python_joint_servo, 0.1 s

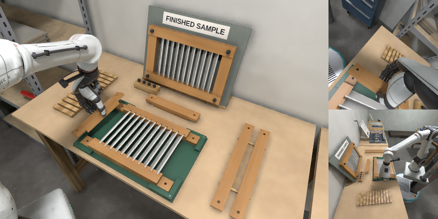R joints -42 11 103 -4 68 -94, 420 355 84, 18 -34 -92, -29 88 -38, 38, tips 21 37 176, 34 97 178, 8 97 178, -14 60 79, -31 60 73. Torso joints 403. Base. Camera 283 -320 736, 40 58 -71, 82 -57 0
arm.servo_j([-0.727, 0.196, 1.801, -0.069, 1.178, -1.641])
arm.gripper.move(0.038)
arm.move_thumb(0.021, 0.037, 0.176)
arm.move_index(0.034, 0.097, 0.178)
arm.move_middle(0.008, 0.097, 0.178)
arm.move_ring(-0.014, 0.060, 0.079)
arm.move_little(-0.031, 0.060, 0.073)
torso.move(0.403)
base.move(0.000, 0.000, 0.000)

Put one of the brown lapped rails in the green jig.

arm.servo_j([-0.722, 0.233, 1.774, -0.109, 1.216, -1.721])
arm.gripper.move(0.023)
arm.move_thumb(0.024, 0.064, 0.169)
arm.move_index(0.031, 0.083, 0.174)
arm.move_middle(0.008, 0.083, 0.173)
arm.move_ring(-0.014, 0.061, 0.079)
